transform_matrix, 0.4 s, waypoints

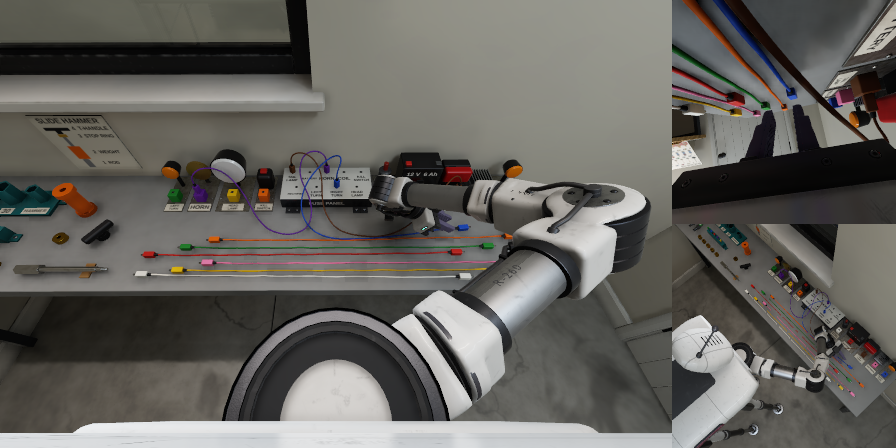R 665 -297 850, 1 -82 -57, 100 1 0, 24. Base. Head 0 55. Camera 242 0 1449, 57 0 -82, 0 -100 0
matrix: 0.000 1.000 0.008 0.665 0.565 0.006 -0.825 -0.297 -0.825 0.004 -0.565 0.850; gripper: 0.024
base: 0.000 0.000 0.000
head: 0.000 0.959

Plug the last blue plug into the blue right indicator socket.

matrix: -0.054 0.995 0.080 0.678 0.562 0.097 -0.821 -0.347 -0.825 0.000 -0.565 0.830
head: -0.002 0.959
